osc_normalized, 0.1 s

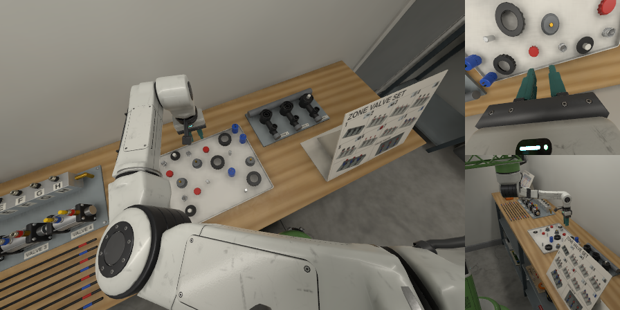R 816 155 103, 0 0 -100, 18 98 0, 28. Base. Head -28 68. Camera 492 168 629, 33 -18 -93, -47 -88 0

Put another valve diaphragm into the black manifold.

[0.011, 0.142, -0.024, 0.004, -0.002, -0.031, 0.41, 0.000, 0.000, 0.000, 0.000, 0.000]
